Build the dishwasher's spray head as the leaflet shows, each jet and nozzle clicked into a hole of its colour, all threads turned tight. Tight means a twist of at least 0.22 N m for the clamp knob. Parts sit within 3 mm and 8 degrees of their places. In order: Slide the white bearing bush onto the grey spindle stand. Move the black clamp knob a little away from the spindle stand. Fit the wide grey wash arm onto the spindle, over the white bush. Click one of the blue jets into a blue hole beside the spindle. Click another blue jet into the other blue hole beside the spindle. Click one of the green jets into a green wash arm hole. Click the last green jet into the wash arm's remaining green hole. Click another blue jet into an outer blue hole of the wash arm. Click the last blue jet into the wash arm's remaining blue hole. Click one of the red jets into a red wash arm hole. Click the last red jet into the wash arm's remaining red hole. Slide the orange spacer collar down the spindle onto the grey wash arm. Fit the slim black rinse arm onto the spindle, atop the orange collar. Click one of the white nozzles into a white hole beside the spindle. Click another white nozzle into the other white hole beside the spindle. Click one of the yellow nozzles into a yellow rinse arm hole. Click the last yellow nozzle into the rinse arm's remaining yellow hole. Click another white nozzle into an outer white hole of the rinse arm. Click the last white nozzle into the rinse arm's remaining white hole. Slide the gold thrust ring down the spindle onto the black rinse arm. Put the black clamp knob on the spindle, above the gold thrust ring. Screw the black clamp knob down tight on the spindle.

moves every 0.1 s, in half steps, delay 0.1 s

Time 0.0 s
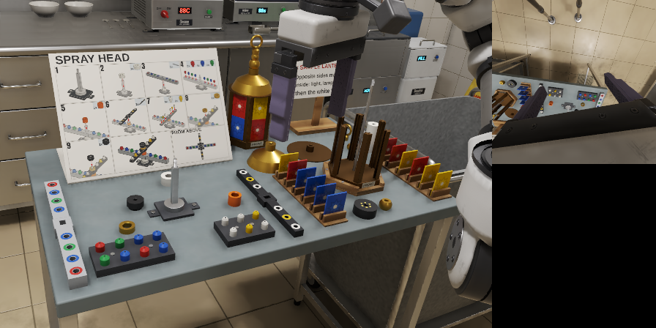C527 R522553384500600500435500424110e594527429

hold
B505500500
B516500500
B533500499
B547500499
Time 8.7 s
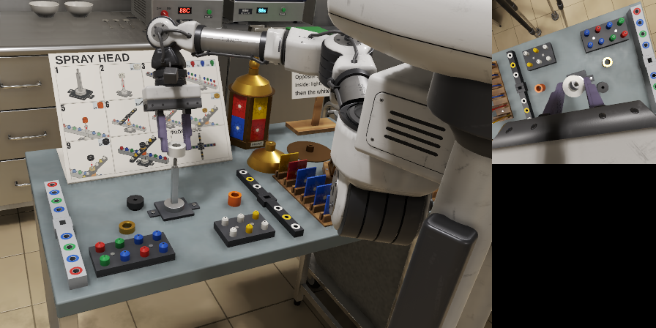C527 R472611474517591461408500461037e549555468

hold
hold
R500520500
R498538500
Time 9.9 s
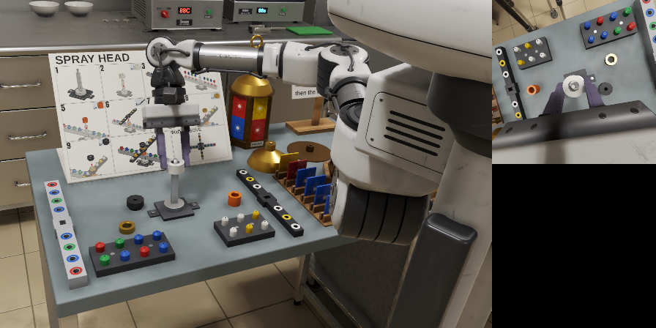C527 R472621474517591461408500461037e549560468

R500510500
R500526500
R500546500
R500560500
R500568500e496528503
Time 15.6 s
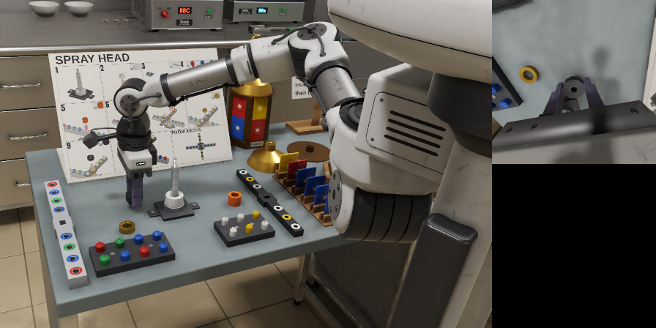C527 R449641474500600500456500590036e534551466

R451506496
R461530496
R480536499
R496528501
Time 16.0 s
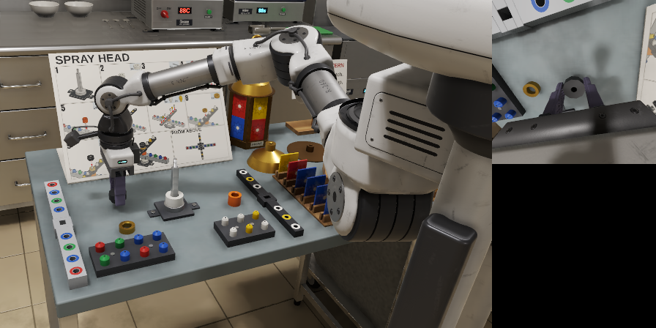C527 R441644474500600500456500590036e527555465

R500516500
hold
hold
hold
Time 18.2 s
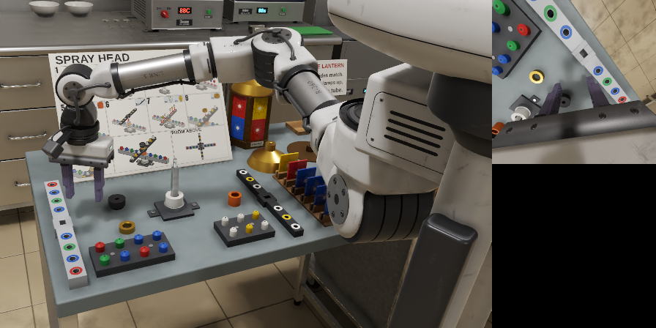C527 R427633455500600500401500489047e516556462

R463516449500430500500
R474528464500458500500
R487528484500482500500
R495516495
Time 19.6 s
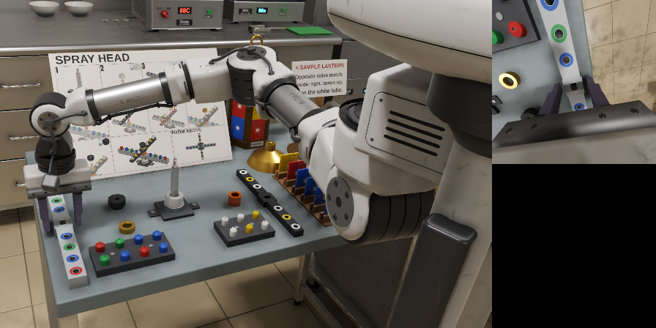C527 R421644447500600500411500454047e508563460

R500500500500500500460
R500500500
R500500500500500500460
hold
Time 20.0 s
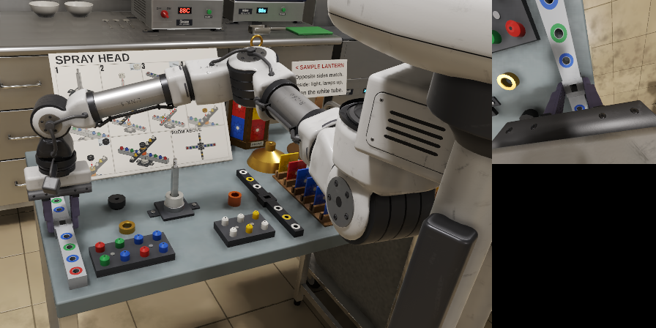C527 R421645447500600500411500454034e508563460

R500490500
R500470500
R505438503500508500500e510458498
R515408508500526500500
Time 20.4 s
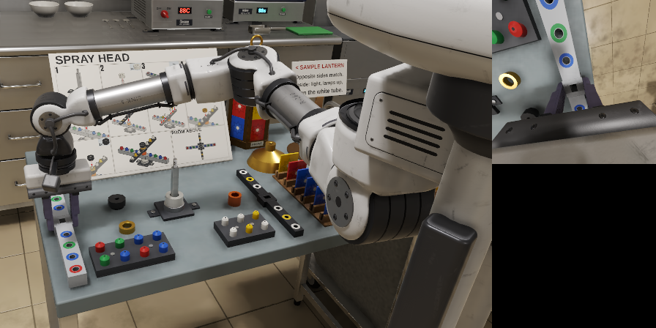C527 R421641447500600500411500455034e509560460

R531398515500544500500
R549408526500560498500
R562428532500568498500
R567444535500570498500
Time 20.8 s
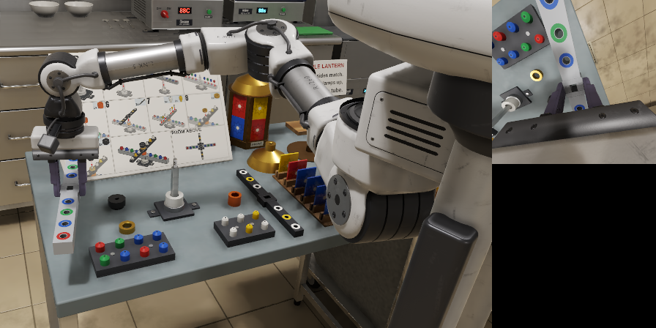C527 R427624450500600500402500481034e516550461

R569454535500570498500e573480512
R569460537500570498500e573494514
R571468539500570498500e576508516
R573470538500570500500e577498509
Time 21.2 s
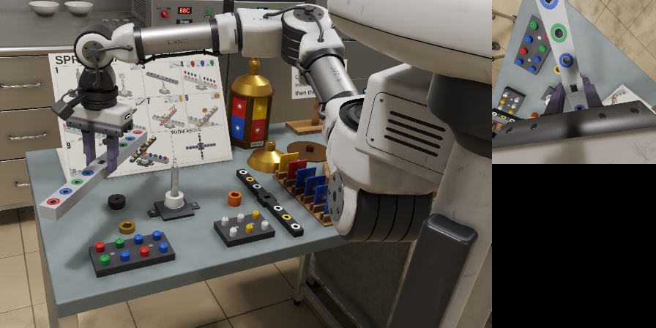C527 R442613458500600500407500537034e535544464

R578474540500570500500e580492503
R584474543500568498500e584500502
R589480548500564498500e587506500
R593490549500554500500e590500493
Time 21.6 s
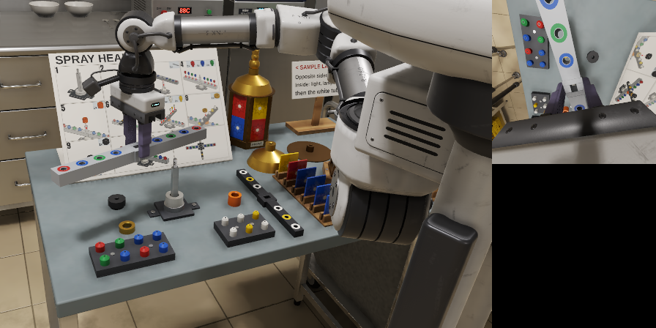C527 R459607467500600500435500576034e552544465

R578506540500538500500e571496490
R544522523
R516528510500504498500
hold
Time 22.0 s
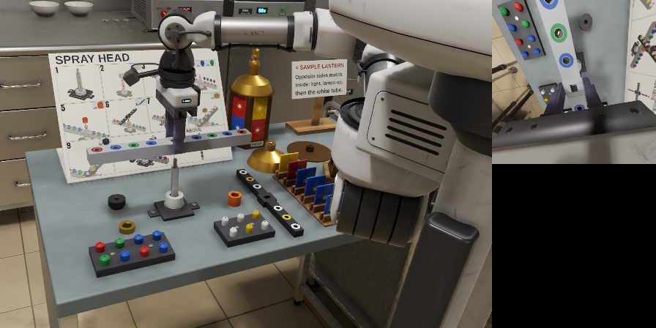C527 R472608474500600500454500589034e562544463

hold
hold
hold
R498504502
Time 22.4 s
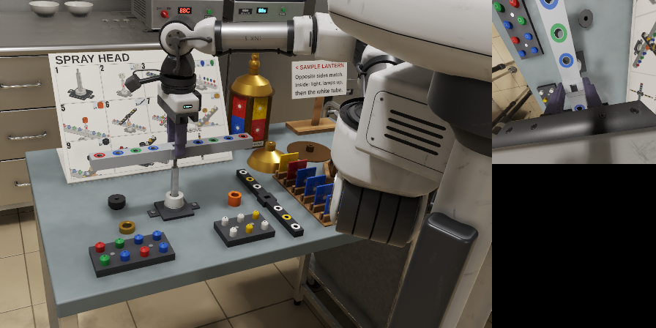C527 R472611474500600500454500589034e562545464

R498508502500502500500
R500520502
R500528502
R500530500
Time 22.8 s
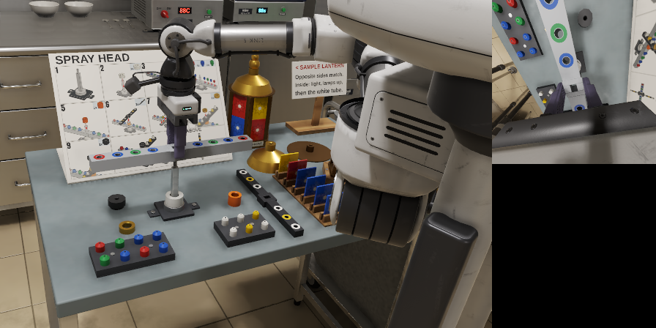C527 R472614474500600500455500589034e562547464

R500524500
R500518500
R500514500
R500510500
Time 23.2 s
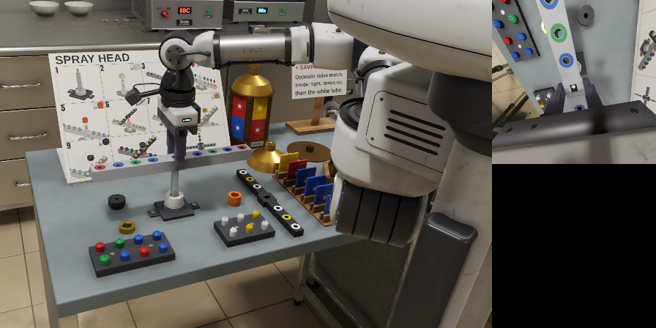C527 R472618474500600500455500589034e562549465

hold
hold
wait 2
R502514500
R502530500
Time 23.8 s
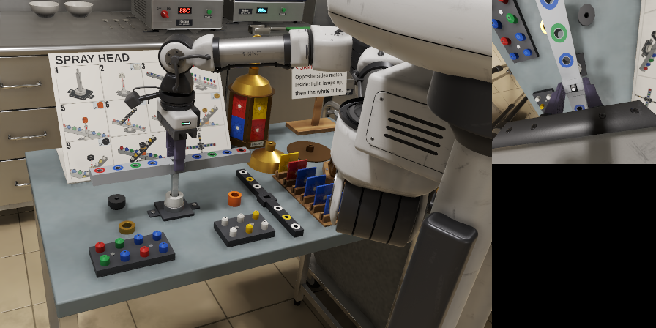C527 R472619474500600500455500589034e562549465

R500552502
R500564502500500500500
R500560502
R500544502
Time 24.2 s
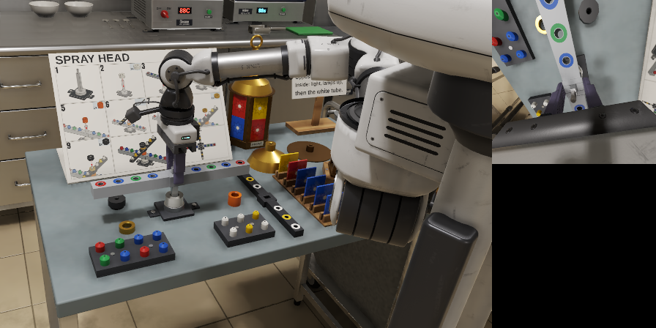C527 R472630474500600500455500589034e561555466

R500524502
hold
hold
R500502502500500500514
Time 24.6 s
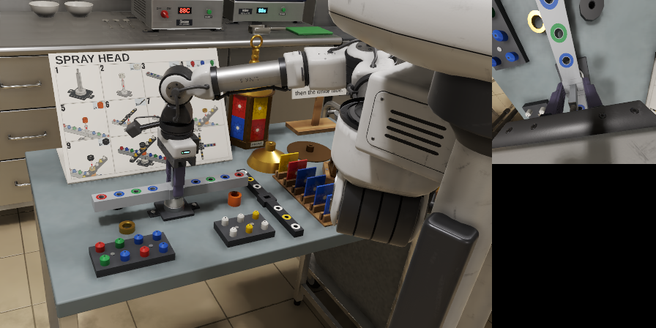C527 R472635474500600500455500589034e561557467

hold
hold
hold
hold
hold
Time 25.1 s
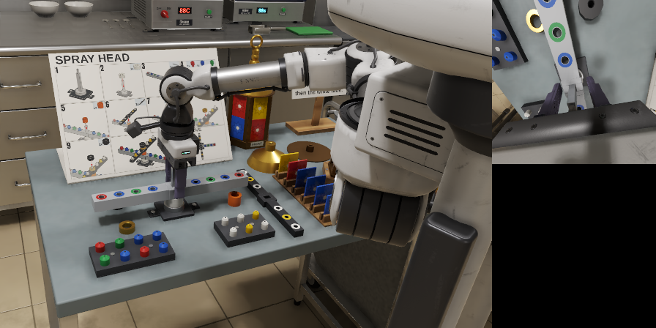C527 R472635475500600500455500589048e561557467

R495492497
R487482492
R475466486500500500479
R466456479
R471458460
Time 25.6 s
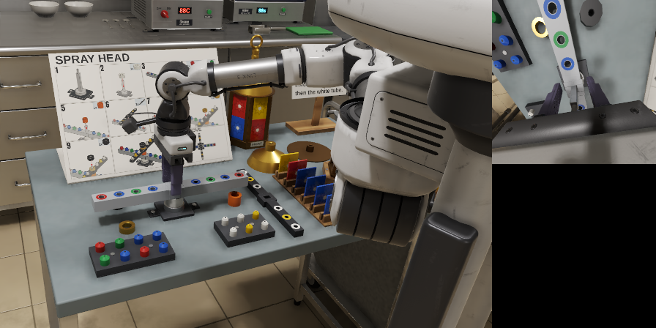C527 R469630473500600500455500589048e557554467

R485474434
R502492415
R510506405
R513522409
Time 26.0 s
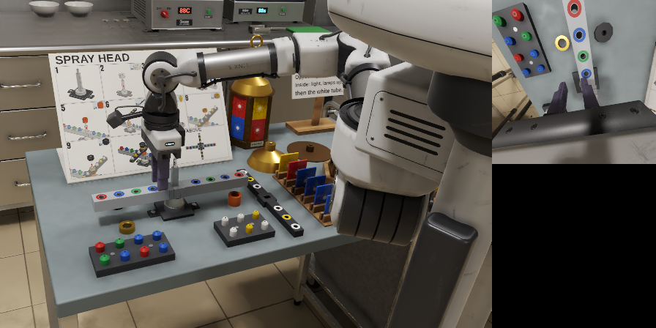C527 R466626459500600500455500589027e556550466

R512538417
R510546438
R504544465
R500532488500500498500
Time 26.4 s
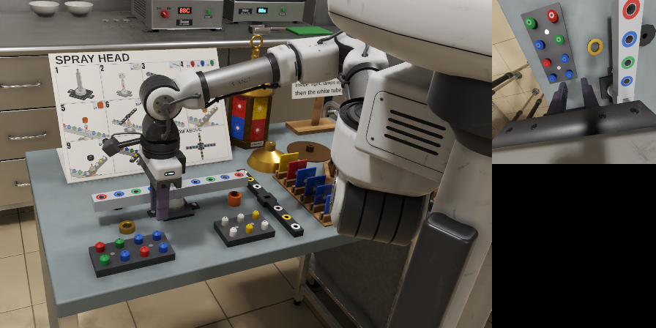C527 R468632444499600500455499589027e554551466

hold
hold
hold
hold
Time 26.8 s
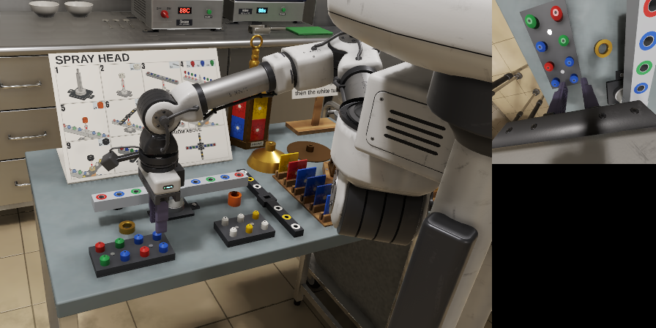C527 R468636443500600500455500589027e553553467

hold
R498520500
R498538498
R498538498
R498522500
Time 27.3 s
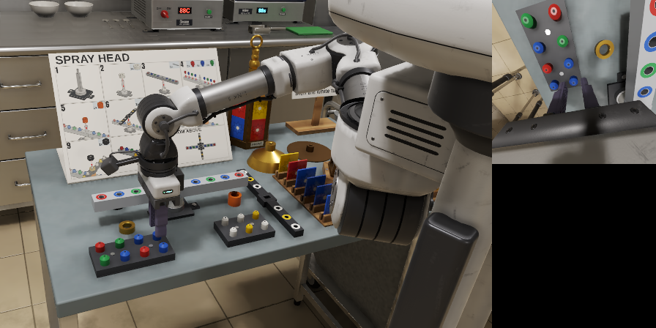C527 R468641443500600500455500589027e551556468

R500508500
hold
hold
R500500500500500500473
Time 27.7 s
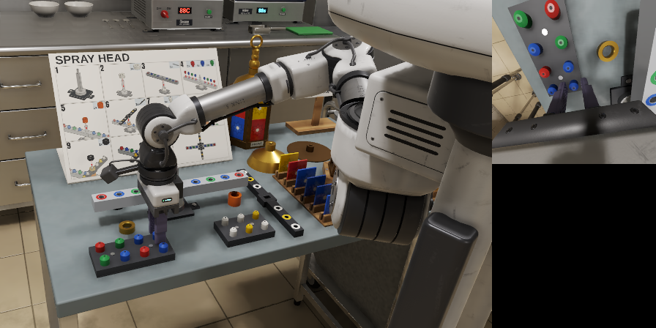C527 R468643443500600500455500589027e551557468

hold
hold
hold
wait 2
R500496500
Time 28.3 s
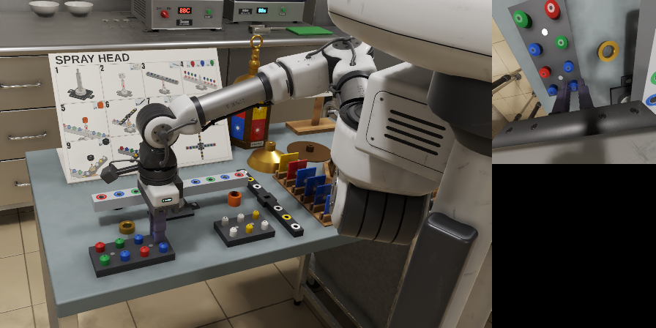C527 R468643443500600500455500589015e551557468

R500480500
R501460504
R495436521
R489422542
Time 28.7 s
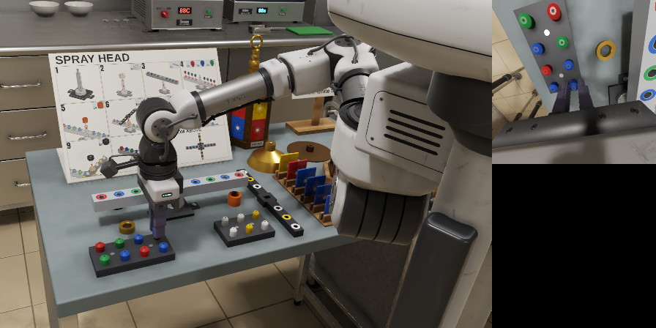C527 R468639443500600500455500589015e552554467

R481428570
R476448589
R474468596
R476484587
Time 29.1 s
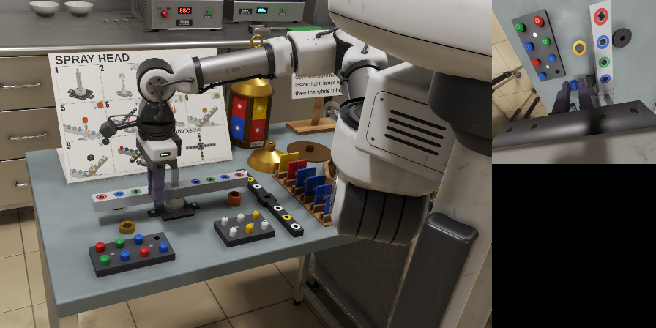C527 R465625456500600500455500589015e553549466

R484506560
R493524530
R497522509
R500510502500500502500
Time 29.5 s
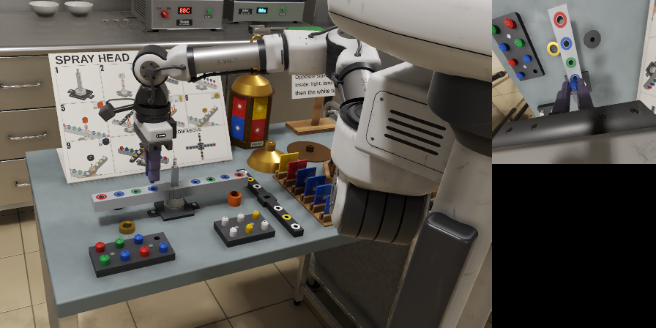C527 R461626469501600500455500589015e551552467

hold
R500500500
R500502500
R500512500
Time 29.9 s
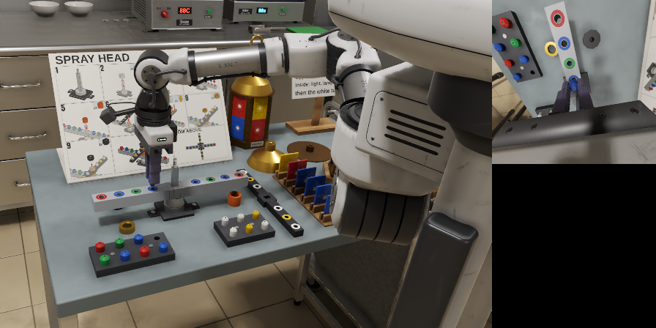C527 R461626469500600500455500589015e551552467

R502524500
R500528500
R500526500
R500520498
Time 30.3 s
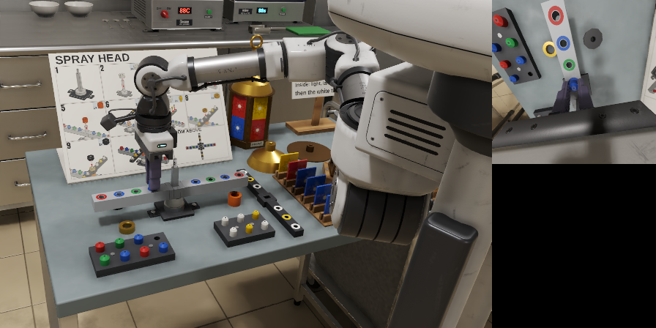C527 R461631469500600500455500589015e551555467

R500520500
R500522500
R500518500
R500510500
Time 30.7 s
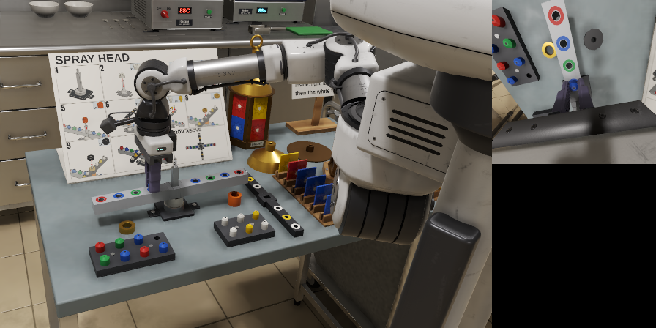C527 R461631469500600501455499589015e550555468

R502500500
R502494500
R502492500
R500492500
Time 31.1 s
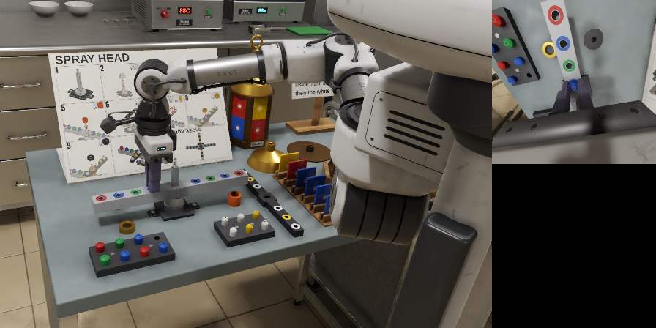C527 R461631469500600500455500589015e551555467

hold
hold
hold
R500502500
R500504500500500500511
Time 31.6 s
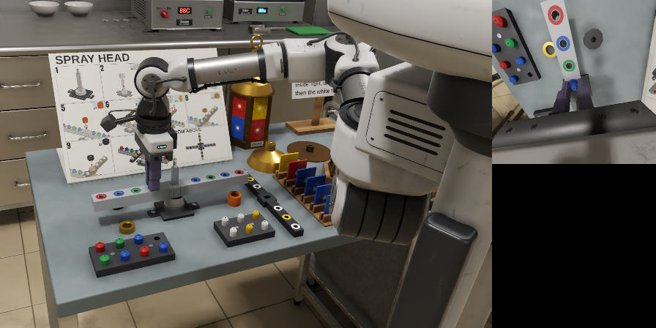C527 R461630469500600500455500589015e551554467

R500504500
hold
hold
R500498500
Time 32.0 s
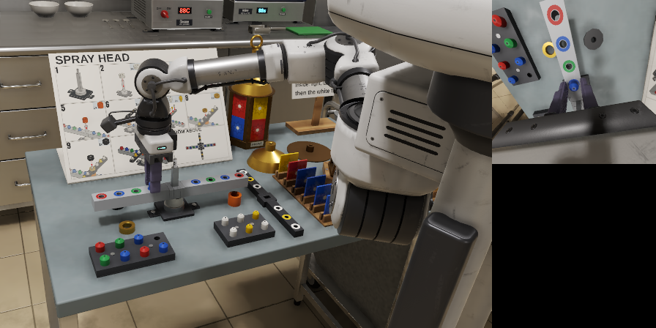C527 R461631469500600500455500589026e551554467

R500484500
R502466498
R501446480
R499438456
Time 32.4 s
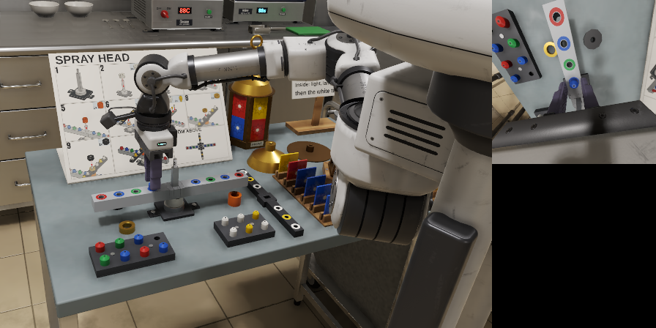C527 R461626468500600500455500589026e552551467

R498456427
R497484409
R498516403500498498500
R497540409
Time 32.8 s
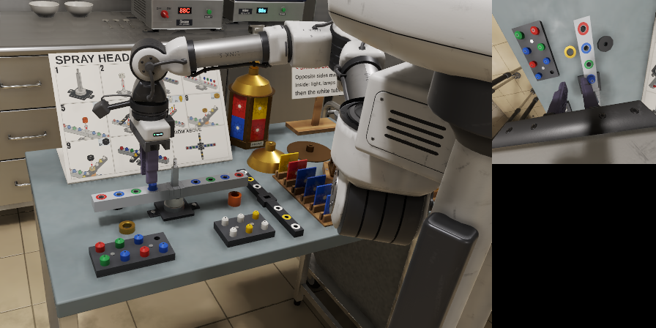C527 R461619456500600500455500589026e551547465

R498564427
R497574448
R499566472
R500548488
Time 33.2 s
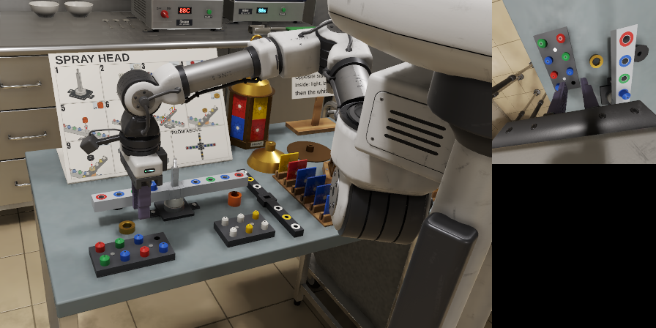C527 R460632439500600500454500589026e544551467

R500524498
R500508500
hold
hold
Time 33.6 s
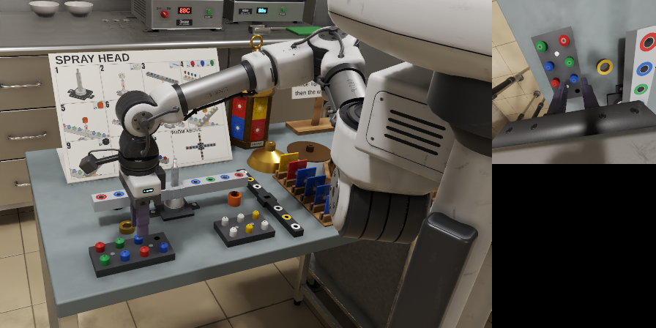C527 R460636439500600500454500589026e543553467

hold
R498518498
R496536499
R496536499
R498520500
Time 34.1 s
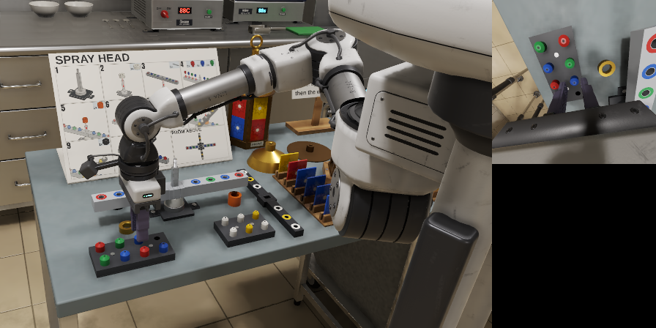C527 R460641439500600500454500589026e542555468

R500508500
hold
hold
R500500500500500500474
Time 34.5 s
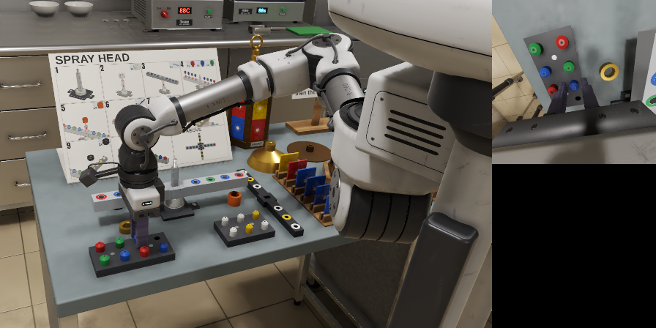C527 R460643439500600500454500589026e542556468

hold
hold
hold
hold
hold
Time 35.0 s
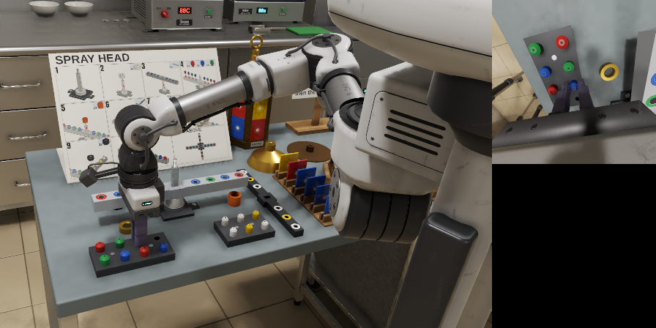C527 R460643439500600500454500589015e542556468

R500496500
R500480500
R504462501e514486498
R522444512
R545436527
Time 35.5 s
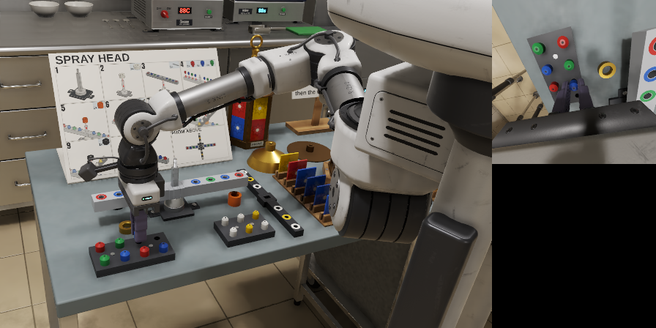C527 R460639439500600500454500589015e543554467

R563442546
R571456563
R568468578
R559476585
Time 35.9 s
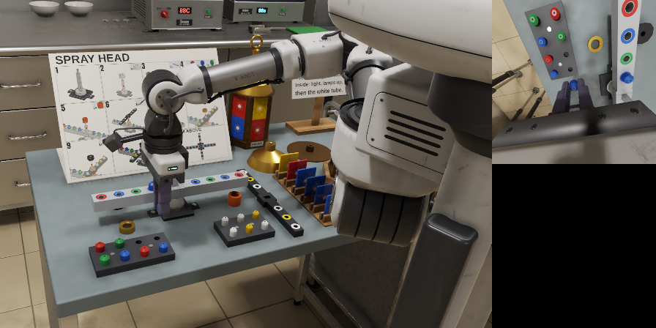C527 R471627447500600500454500589015e559548465

R547482596
R535486602
R521492600
R509502590
